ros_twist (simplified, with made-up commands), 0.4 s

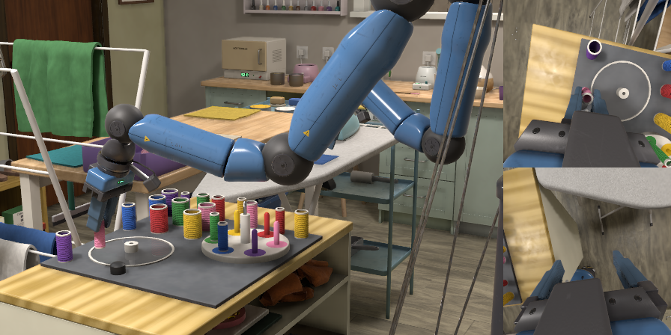R 474 -312 143, 34 -1 -94, -1 -100 0, 94. L 648 371 109, 35 0 -94, 0 -100 0, 21. Base. Camera -383 1543 604, 48 -84 -24, -87 -50 -1

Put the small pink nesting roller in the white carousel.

right_twist: {linear: {x: 0.000, y: 0.000, z: 0.000}, angular: {x: 0.00, y: 0.00, z: 0.00}}
right_gripper: {position: 0.094}
left_twist: {linear: {x: -0.159, y: -0.156, z: 0.074}, angular: {x: 0.00, y: 0.01, z: 0.00}}
left_gripper: {position: 0.018}
cmd_vel: {linear: {x: 0.000, y: 0.000}, angular: {z: 0.000}}
